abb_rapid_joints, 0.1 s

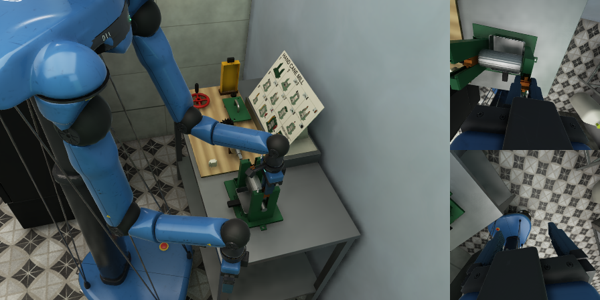R joints 8 0 110 0 -110 -8, 422 -266 222, 0 0 -100, 0 -100 0, 94. L joints -18 18 84 0 -103 41, 523 71 210, 0 1 -100, 38 -92 -1, 19. Torso joints 830. Base. Camera 404 -734 1253, -4 68 -73, 99 12 6
T_ROB_R: MoveAbsJ [8.3,-0.4,110.4,0.0,-110.0,-8.3], vmax, fine, tool0;
T_ROB_R: g_MoveTo 94.0;
T_ROB_L: MoveAbsJ [-18.3,18.2,84.2,-0.4,-102.6,40.8], vmax, fine, tool0;
T_ROB_L: g_MoveTo 19.3;
Set_torso [830.3];
Set_base [0.0,0.0,0.0];

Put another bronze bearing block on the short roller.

T_ROB_L: MoveAbsJ [-18.4,18.7,83.4,-0.6,-103.0,40.9], vmax, fine, tool0;
T_ROB_L: g_MoveTo 34.3;
Set_base [0.1,-0.2,0.0];
